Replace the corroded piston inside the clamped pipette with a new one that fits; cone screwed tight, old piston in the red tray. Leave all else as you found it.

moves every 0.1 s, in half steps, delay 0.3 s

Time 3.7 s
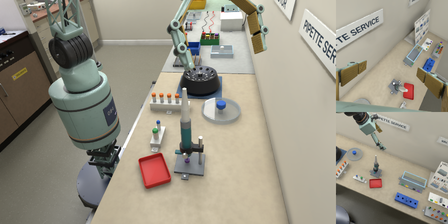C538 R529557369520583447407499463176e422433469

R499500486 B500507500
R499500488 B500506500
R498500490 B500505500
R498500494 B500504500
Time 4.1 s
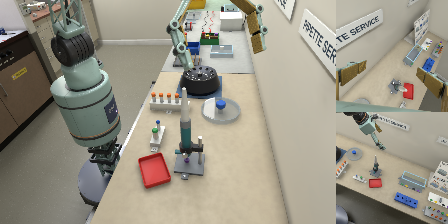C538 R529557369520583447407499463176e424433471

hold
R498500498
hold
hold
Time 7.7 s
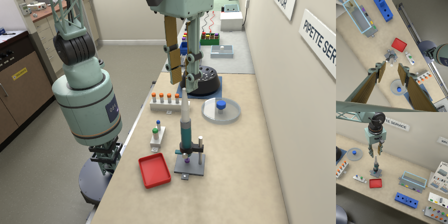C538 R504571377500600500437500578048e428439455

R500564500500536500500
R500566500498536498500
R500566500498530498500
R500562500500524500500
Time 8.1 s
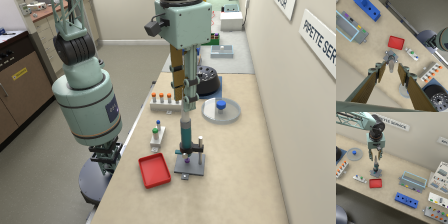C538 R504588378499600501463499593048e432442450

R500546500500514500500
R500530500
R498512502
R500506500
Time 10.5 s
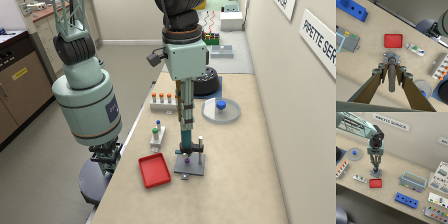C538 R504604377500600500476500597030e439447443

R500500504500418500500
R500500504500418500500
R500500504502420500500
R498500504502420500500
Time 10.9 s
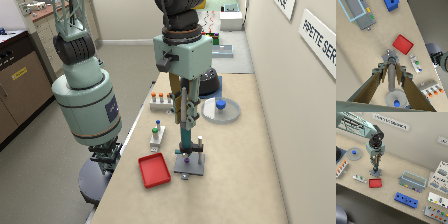C538 R504604377500600500424500566030e439447444

R498500504500418500500
R498500504500418500500
R498500504502418500500
R498500504502424502511
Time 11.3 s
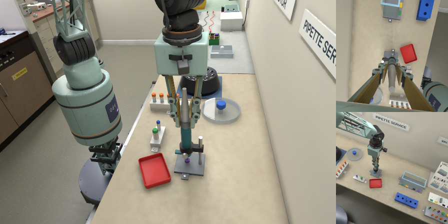C538 R504604377500600500402500518030e439447443

R498500504502452502500
hold
hold
R500500500500506500500
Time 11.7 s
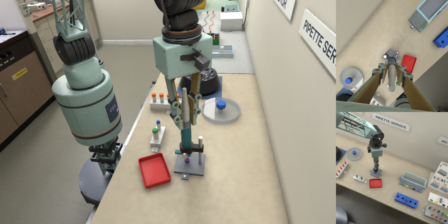C538 R504604377500600500412500452031e439447444

R500500500500534500500
R500500500500566500500
R500500500500580500500
R500500500500580500500
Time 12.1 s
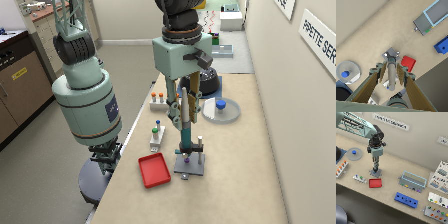C538 R504604377500600500416500447042e439447444

R500500500500580500500
R500500500500582500500
R500500500500582500500
R500500500500580500500
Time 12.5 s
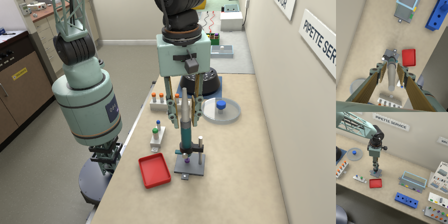C538 R504604377500600500400500500042e439447443

R502500500500580500500
R500500500500582500500
R500500500500582500500
R500500500500580500500
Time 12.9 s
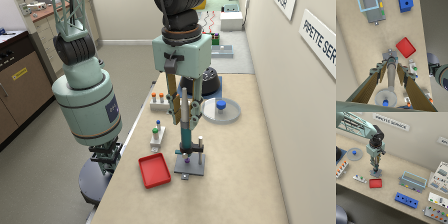C538 R504604377500600500418500558042e439447443

R500498500500580500500
R500500500500580500500
R500500500500582500500
R502500500500582500500
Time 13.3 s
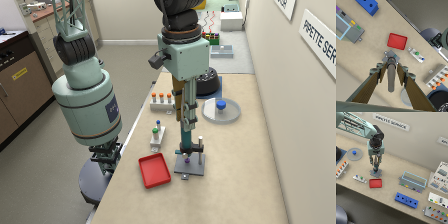C538 R504604377500600500467500595042e439447444

R500500500500580500500
R500500500500580500500
R500500500500580500500
R500498500500580500500
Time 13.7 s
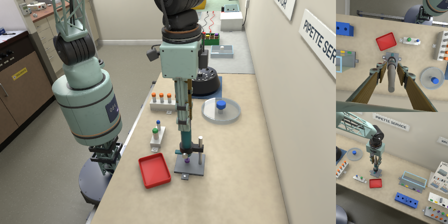C538 R504604377500600500529500596042e439447444

R500500500500582500500
R500500500500582500500
R500500500500580500500
R500500500500580500500
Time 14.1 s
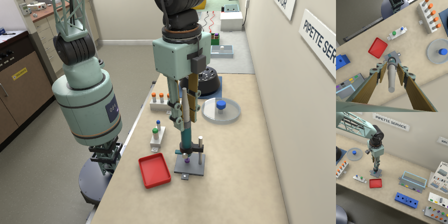C538 R504604377500600500574500567042e439447444

R500500500500580500500
R500500500500580500500
R500500500500580500500
R500500500500582500500
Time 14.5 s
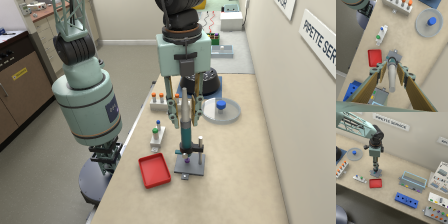C538 R504604377500600500600500504042e439447444

R500500500500582500500
R500500500500580498500
R500500500500580498500
R500500500500582500500
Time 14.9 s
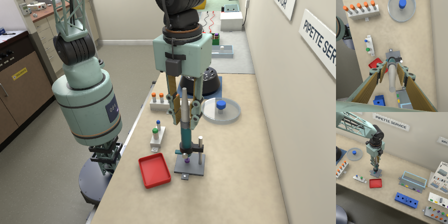C538 R504604377500600500588500452042e439447444

R502498500500580500500
R502500500500580500500
R500500500500580500500
R500500500500582500500
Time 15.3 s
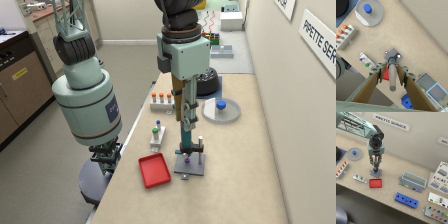C538 R504604377500600500536500407042e439447444

R500500500500582500500
R500500500500570500500
R500500498500538500500
R500500500500512500500
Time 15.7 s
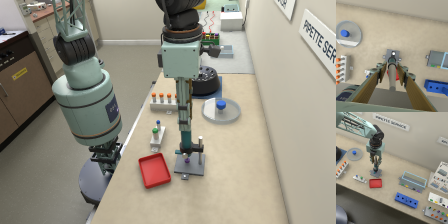C538 R504604377500600500483500401042e439447444

R500500500
R500500500500498500479
hold
hold
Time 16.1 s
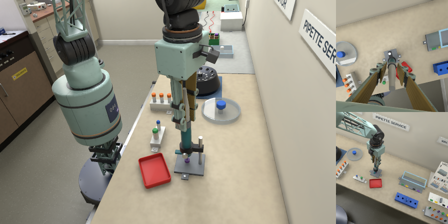C538 R504604377500600500445500417042e439447444

hold
hold
hold
hold
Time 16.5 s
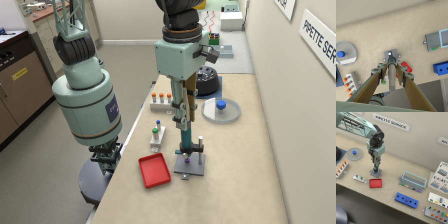C538 R504604377500600500445500416031e439447444

hold
R500500500500466500500
R500500500500432500500
R500500500500420500500
R500500500500418500500
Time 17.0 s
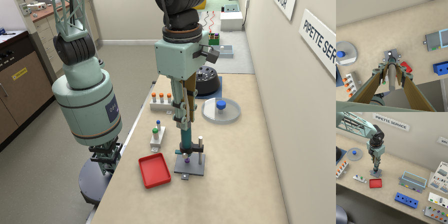C538 R504604377500600500448500415030e439447444

R500500500500418500500
R500500500500420500500
R500500500500420500500
R500500500500420500500
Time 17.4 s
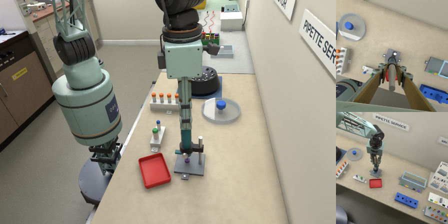C538 R504604377500600500499500400030e439447444

R500500500500418500500
R500500500500418500500
R500500500500420500500
R500500500500420500500
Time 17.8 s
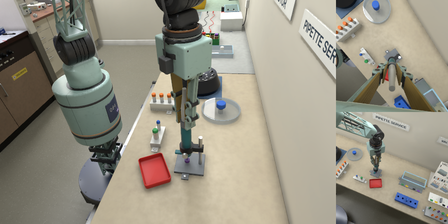C538 R504604377500600500563500422030e439447444

R500500500500418500500
R500500500500418500500
R500500500500420500500
R500500500500420500500
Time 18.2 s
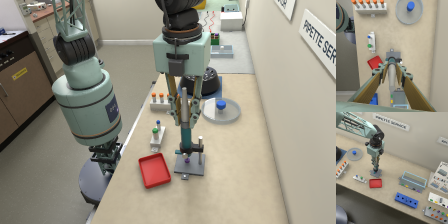C538 R504604377500600500594500466030e439447444

R500500500500420500500
R500500500500418500500
R500500500500418500500
R500500500500420500500
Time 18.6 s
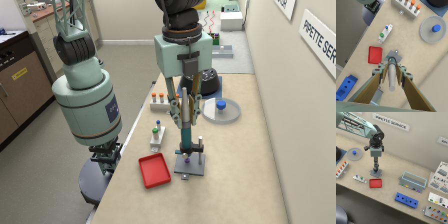C538 R504604377500600500596500527030e439447444

R500500500500420500500
R500500500500420500500
R500500500500418500500
R500500500500418500500
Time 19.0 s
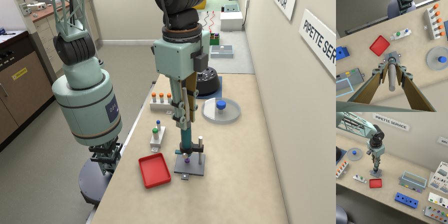C538 R504604377500600500556500583030e439447444

R500500500500420500500
R500500500500420500500
R500500500500418500500
R500500500500418500500
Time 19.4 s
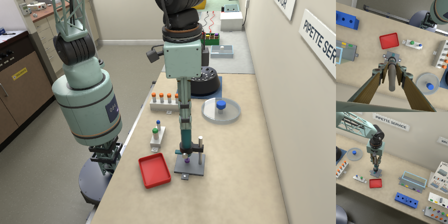C538 R504604377500600500498500600030e439447444

R500500500500418500500
R500500500500420500500
R500500500500420500500
R500500500500420500500
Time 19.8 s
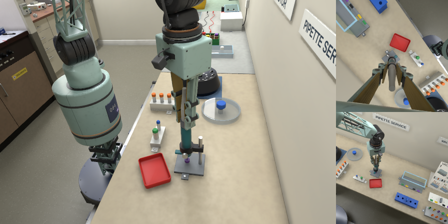C538 R504604377500600500446500584030e439447444

R500500500500420500500
R500500500500418500500
R500500500500418500500
R500500500500420500500
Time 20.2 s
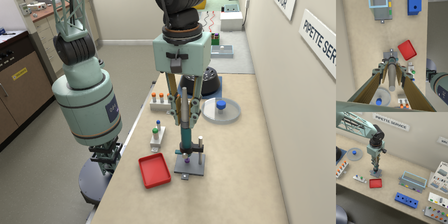C538 R504604377500600500405500530030e439447444

R500500500500420500500
R500500500500428500511
R500500500500460500500
hold
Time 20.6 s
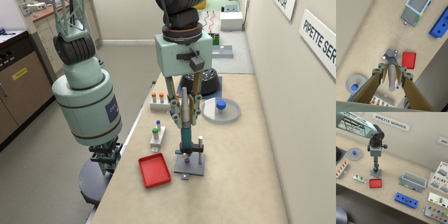C538 R504604377500600500403500477030e439447444

R500500500500500500500
R500500500500510500500
R500500500500542500500
R500500500500570500500
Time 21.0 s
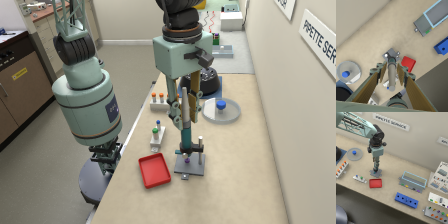C538 R504604377500600500416500446041e439447444

R500500500500580500500
R500500500500582500500
R500500500500582500500
R500500500500582500500
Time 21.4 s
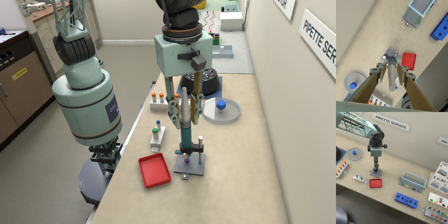C538 R504604377500600500404500472041e439447444

R500500500500580500500
R500500500500580500500
R500500500500580500500
R500500500500580500500
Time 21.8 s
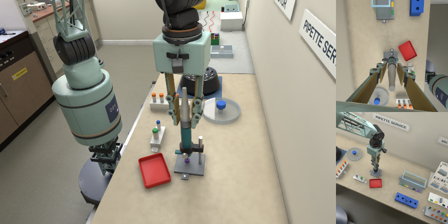C538 R504604377500600500406500534041e438447444

R500500500500582500500
R500500502500582500500
R500500502500580500500
R500500500500580500500
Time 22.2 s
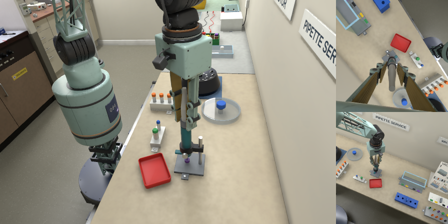C538 R504604377500600500449500586041e438447444

R500500500500580500500
R500500500500582500500
R500500500500582500500
R500500500500580500500
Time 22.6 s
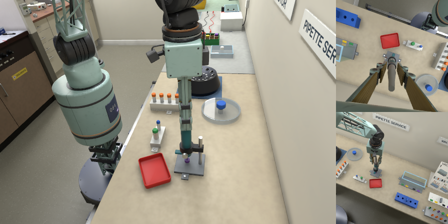C538 R504604377500600500509500600041e438447444

R500500500500580500500
R500500500500580500500
R500502500500580500500
R500500500500580500500
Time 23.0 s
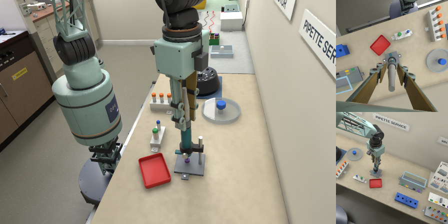C538 R504604377500600500565500576041e438446444

R500500500500582500500
R500500500500582500500
R500500500500580500500
R500500500500580500500
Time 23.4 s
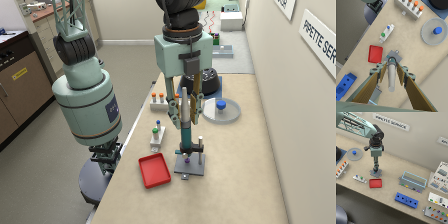C538 R504604377500600500597500524041e439447444

R500500500500582498500
R500500500500580498500
R500500500500580500500
R500500500500580500500
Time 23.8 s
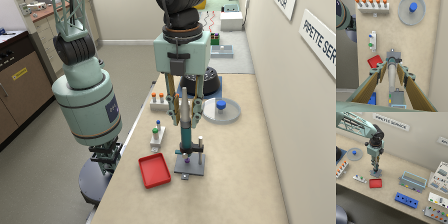C538 R504604377500600500596500470041e439447444

R500500500500582500500
R500498500500582500500
R502500500500580500500
R500502500500580500500
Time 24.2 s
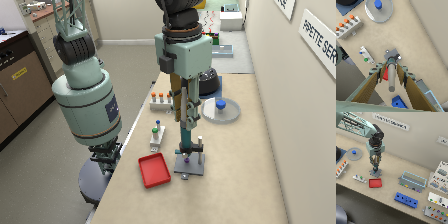C538 R504604377500600500561500421041e438447444

R498500500500580500500
R500500500500580500500
R500500500500582500500
R500500500500566500500
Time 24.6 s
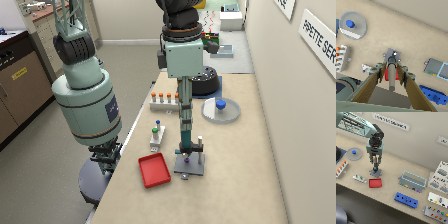C538 R504604377500600500495500400041e439447444

R500500500500532500500
hold
hold
R500500500500500500479
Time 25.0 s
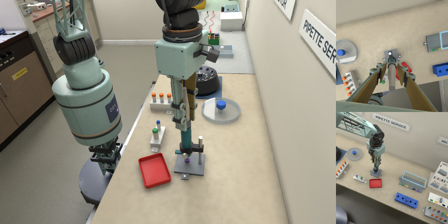C538 R504604377500600500448500415041e439447444

hold
hold
hold
hold
hold
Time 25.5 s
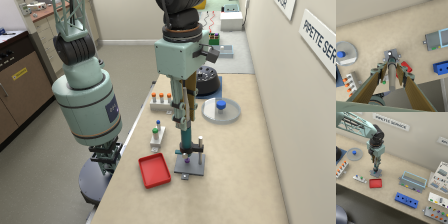C538 R504604377500600500445500417031e439447444

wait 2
R500500500500464500500
R500500500500430500500
R500500500500420500500
R500500500500420500500
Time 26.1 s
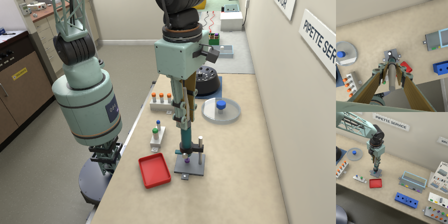C538 R504604377500600500448500415030e439447444

R500500500500418500500
R500500500500420500500
R500500500500420500500
R500500500500418500500
